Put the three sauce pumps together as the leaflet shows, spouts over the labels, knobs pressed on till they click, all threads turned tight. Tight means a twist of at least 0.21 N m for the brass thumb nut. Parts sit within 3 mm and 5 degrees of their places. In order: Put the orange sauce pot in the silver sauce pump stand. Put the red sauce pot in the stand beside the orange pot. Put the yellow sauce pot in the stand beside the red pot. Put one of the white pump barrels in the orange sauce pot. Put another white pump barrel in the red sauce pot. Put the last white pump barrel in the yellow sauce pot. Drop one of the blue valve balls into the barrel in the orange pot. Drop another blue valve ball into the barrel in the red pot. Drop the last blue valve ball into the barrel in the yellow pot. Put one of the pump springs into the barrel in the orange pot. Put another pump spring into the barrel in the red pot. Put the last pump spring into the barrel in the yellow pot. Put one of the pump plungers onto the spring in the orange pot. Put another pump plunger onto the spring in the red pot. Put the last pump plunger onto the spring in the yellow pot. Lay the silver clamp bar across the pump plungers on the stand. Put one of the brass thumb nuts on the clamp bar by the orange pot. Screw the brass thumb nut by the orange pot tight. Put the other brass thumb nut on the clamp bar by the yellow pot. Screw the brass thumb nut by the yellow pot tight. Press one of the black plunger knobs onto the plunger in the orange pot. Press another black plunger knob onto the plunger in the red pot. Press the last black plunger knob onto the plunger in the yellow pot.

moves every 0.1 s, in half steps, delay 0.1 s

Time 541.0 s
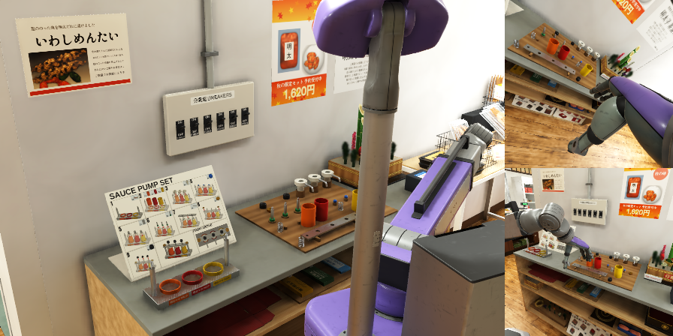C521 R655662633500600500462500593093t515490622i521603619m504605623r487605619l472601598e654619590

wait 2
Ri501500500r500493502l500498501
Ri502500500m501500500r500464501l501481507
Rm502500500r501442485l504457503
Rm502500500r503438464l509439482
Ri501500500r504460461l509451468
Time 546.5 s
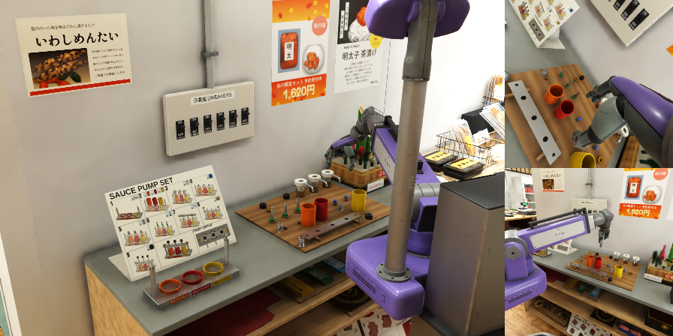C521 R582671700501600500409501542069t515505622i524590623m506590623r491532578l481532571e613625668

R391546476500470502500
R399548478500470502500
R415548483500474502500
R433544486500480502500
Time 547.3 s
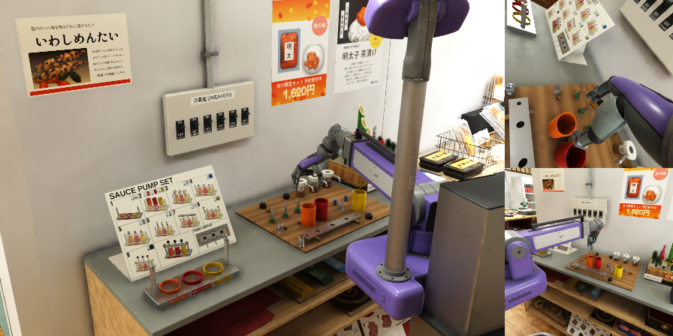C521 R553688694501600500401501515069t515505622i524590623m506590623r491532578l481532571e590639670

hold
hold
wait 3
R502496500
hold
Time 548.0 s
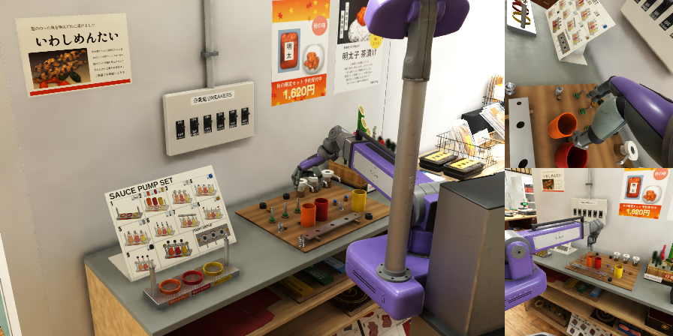C521 R554688694500600500401500515069t515505622i524590623m506590623r491532578l481532571e590640670

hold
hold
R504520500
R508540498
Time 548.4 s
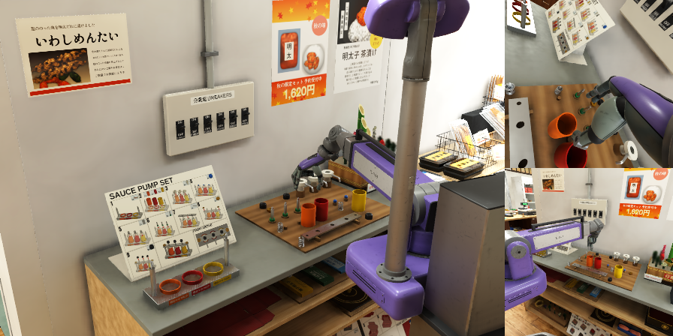C521 R554688694500600500401500515069t515505622i524590623m506590623r491532578l481532571e590640670

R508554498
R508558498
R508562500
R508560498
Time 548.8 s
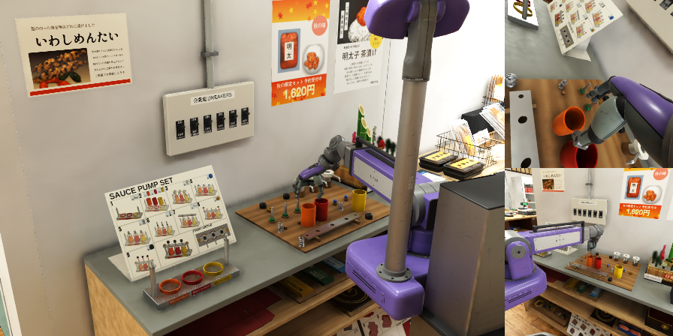C521 R555698694500600500401500515069t515505622i524590623m506590623r491532578l481532571e591647670

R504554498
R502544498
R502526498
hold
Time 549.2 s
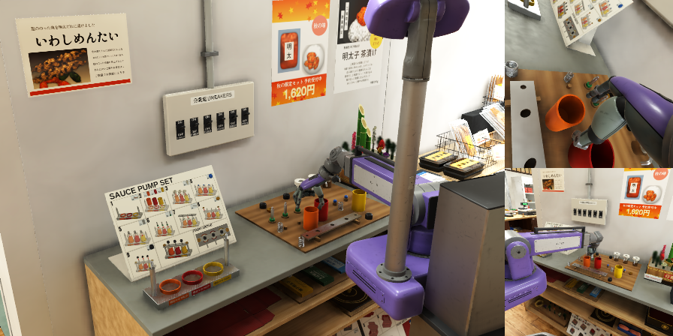C521 R556710694500600500401500515069t515505622i524590623m506590623r491532578l481532571e591656670

R502500500
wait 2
R502484498
R502468498
R502456500
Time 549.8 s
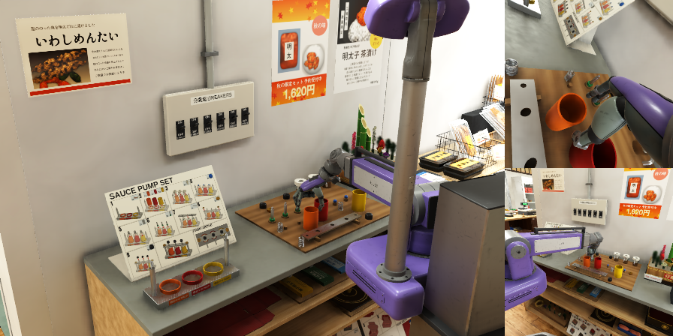C521 R556709694500600500401500515069t515505622i524590623m506590623r491532578l481532571e592657670

R500454500
R500460500
R500468500
R502480500
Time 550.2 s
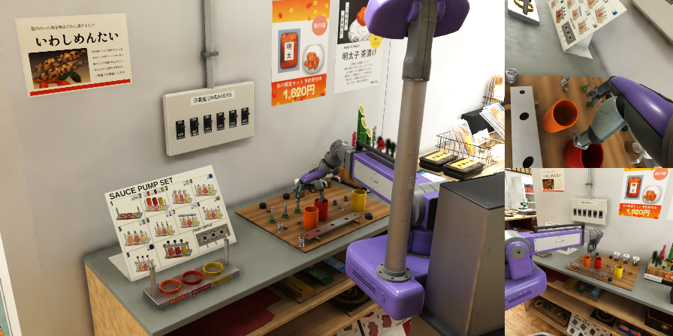C521 R556701694500600500401500516069t515505622i524590623m506590623r491532578l481532571e591650670

hold
hold
hold
R505496486500492500500
R508496472500486500500
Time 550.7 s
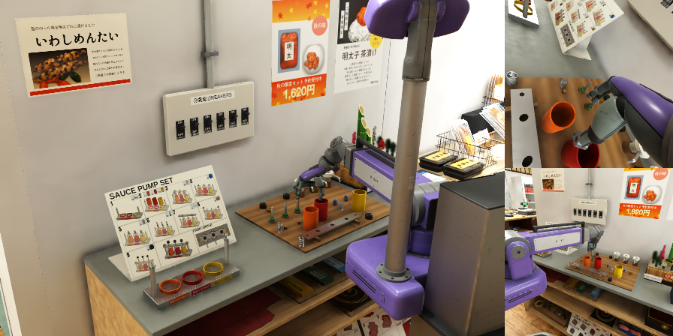C521 R556699694500600500401500516069t515505622i524590623m506590623r491532578l481532571e592648670

R508502464500482500500
R508514466500482500500
R506532474500484500500
R505546484
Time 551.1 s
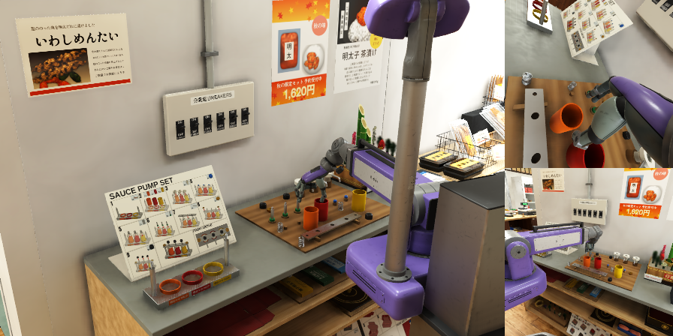C521 R557700689500600500400500505069t515505622i524590623m506590623r491532578l481532571e592649667

R502548494500496500500
R502542498
R502524500
hold
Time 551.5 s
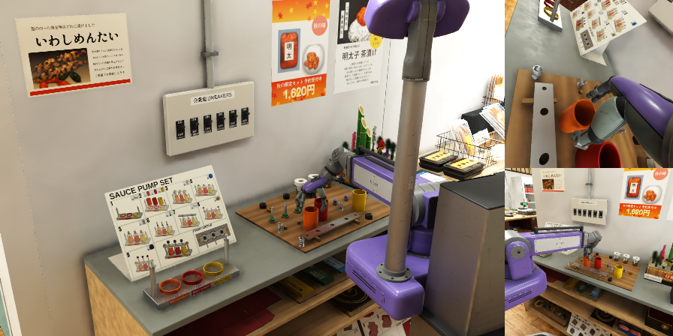C521 R557708687500600500400500500069t515505622i524590623m506590623r491532578l481532571e593656666

hold
R500498498
hold
hold
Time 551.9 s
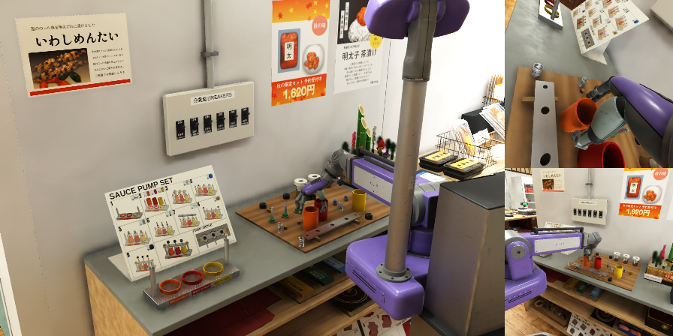C521 R557710687500600500400500500069t515505622i524590623m506590623r491532578l481532571e593657666

Ri500499500m500499500
Rt500503500i500496500m500495500
Ri500495500
Rt500504500i500494500m500495500
Rt500503500i500494500m500495500
Rt500503500i500494500m500495500
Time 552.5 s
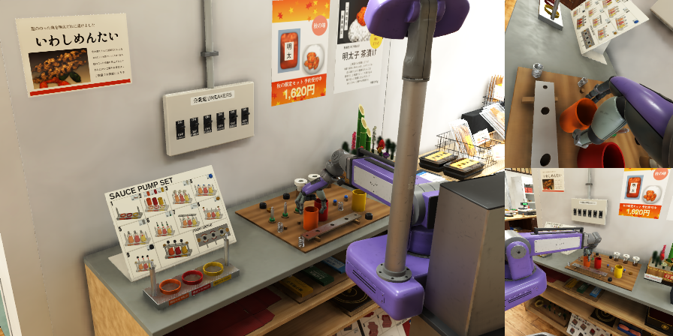C521 R557710687500600500400500500062t515508622i524585623m506585623r491532578l481532571e593657666

Rt500503500i500494500m500495500
Rt500503500i500494500m500495500
Rt500504500i500494500m500494500
Rt500499500i500501500m500494500
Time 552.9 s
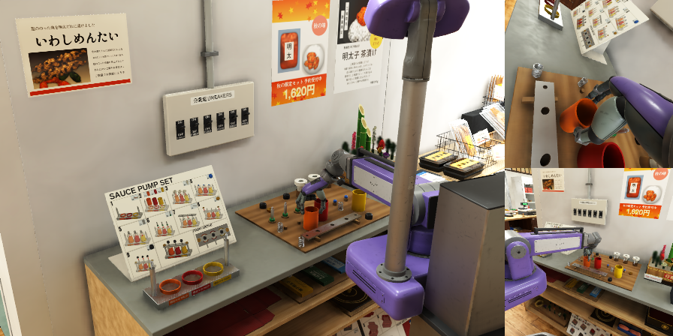C521 R557710687500600500400500500053t515511622i524579623m506580623r491532578l481532571e593657666

Ri500501500m500497500
Rt500512499i499495500m500496499r500499498l501500499
Rt501524495i499489499m500491497r500499496l502499497
Rt502531492i499485498m500486495l502499496
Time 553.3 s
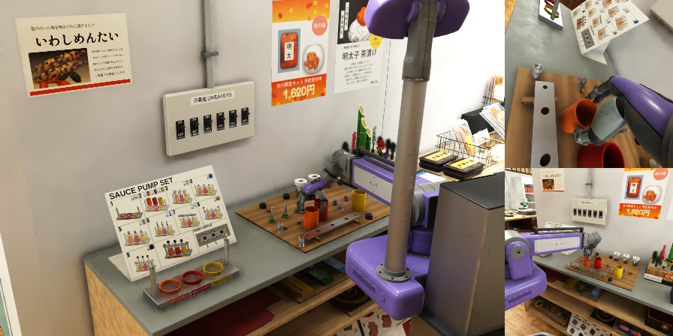C521 R557710687500600500400500500051t515511622i524578623m506576623r491531578l481532570e593657666

Rt502529493r500499496l502499496
Rt502528493i499483498m500484495r500499496l502500496
Rr500499496l502500496
Ri498484498r500499496l501500496
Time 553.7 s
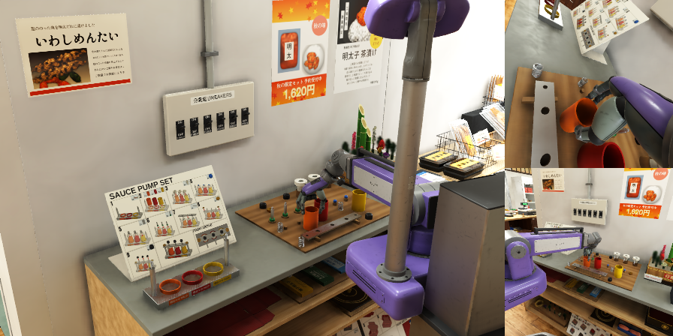C521 R557710687500600500400500500048t515514622i524577623m506576623r492530574l483531565e593657666

Rr500499496l501499496
hold
R500490498r500499496l500500497
R498474498
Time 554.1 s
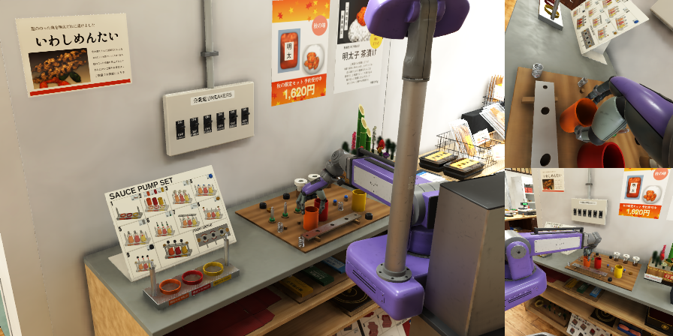C521 R557710687500600500400500500048t515514622i524577623m506576623r492529570l484530560e593657666

R488458491500498500500r500500496
R469450482500496500500r500500496l500501499
R448444469500494500500
R432438458500492500500
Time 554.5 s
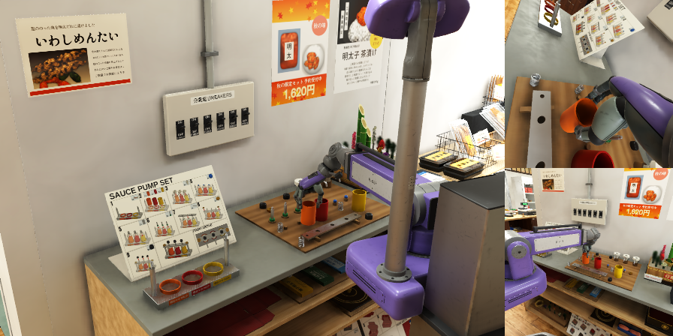C521 R553702684501600500400501499048t515514622i524577623m506576623r492528566l483531557e590652665

R421434451500492502500r500500497l501500500
R415436447498492502500
R413438443498494502500
R413442441500494502500
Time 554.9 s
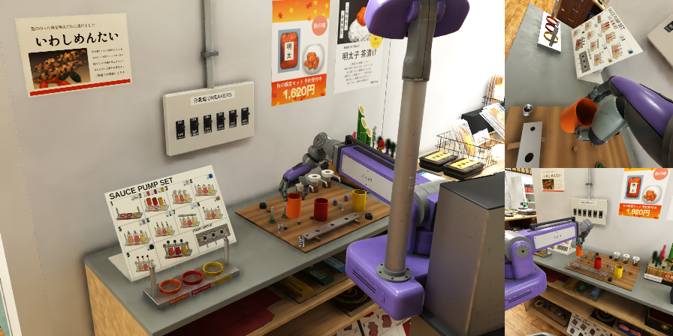C521 R539691676501600500400501494048t515514622i524577623m506576623r492528564l483531556e578642659

R414448437500496502500
R416456431
R416466425498502502500
R416472421500504502500
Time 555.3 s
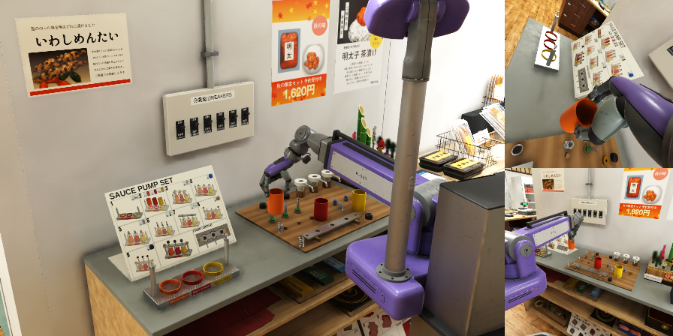C521 R520680662501600500400501491048t515514622i524577623m506576623r492528564l483531556e564634650

R417476419500506502500
R419478417500506502500
R419478419500506502500
R417478419500506502500
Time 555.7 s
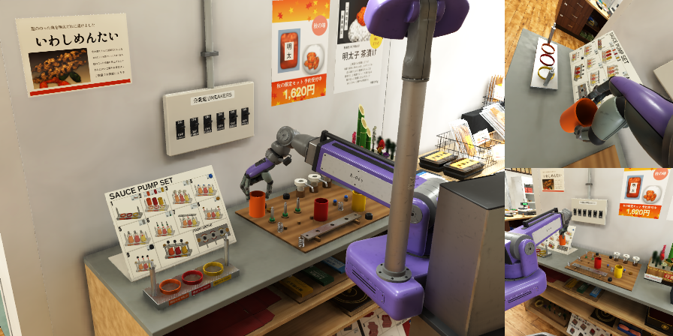C521 R505676648501600501400501495048t515514622i524577623m506576623r492528564l483531556e551630636

R417476419498506502500
R419474419498506502500
R419476419500506502500
R417480417500506502500
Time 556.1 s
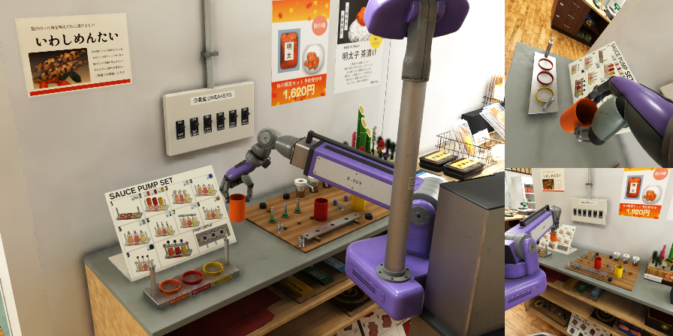C521 R486671630501600500400501499048t515514622i524577623m506576623r492528564l483531556e537626623

R417486415500506502500
R419490415500506502500
R419494415500508502500
R419496413498508500500
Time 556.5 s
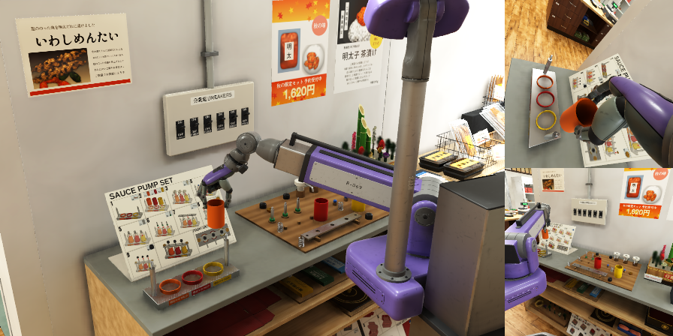C521 R469669613501600501400501504048t515514622i524577623m506576623r492528564l483531556e522624609

R419498413498508500500
R419498415500506502500
R421500417500506502500
R423502419500506502500
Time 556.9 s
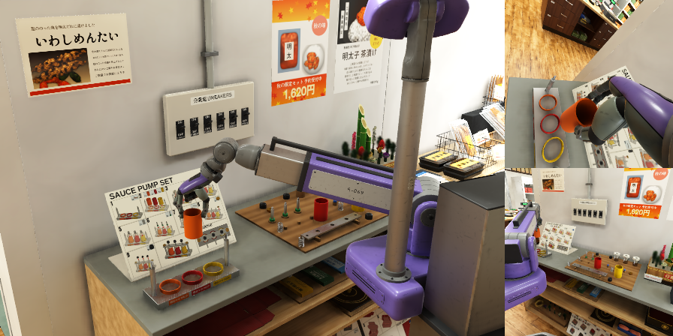C521 R453669596501600500400501509048t515514622i524577623m506576623r492528564l483531556e507623595

R434506430500506502500
R451510447500506502500
R472518468
R487526485
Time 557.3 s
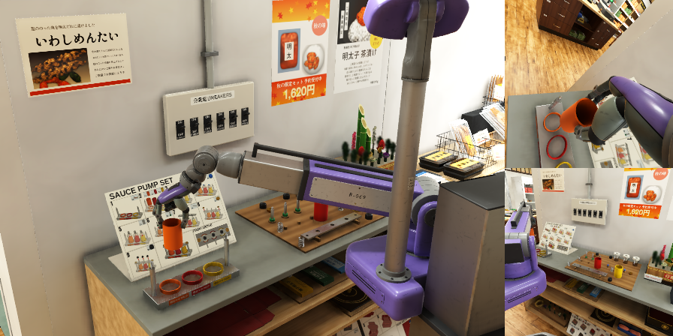C521 R441670584501600501401501513048t515514622i524577623m506576623r492528564l483531556e494624582

R498524498
hold
hold
hold
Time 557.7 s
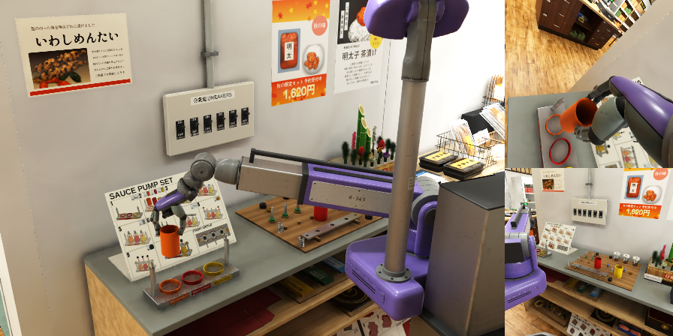C521 R439675582501600500401501513048t515514622i524577623m506576623r492528564l483531556e492628580

R502500500
hold
hold
R502498502
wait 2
R502498500
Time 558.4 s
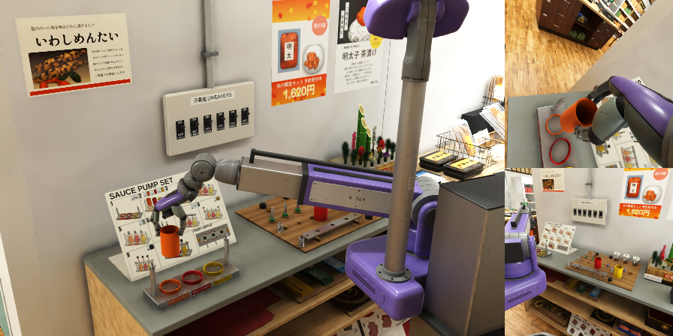C521 R439675582501600500401501513048t515514622i524577623m506576623r492528564l483531556e492628581

hold
R502502500
R496516500
R490536497t503529492m499485496
R488550497
R494556498
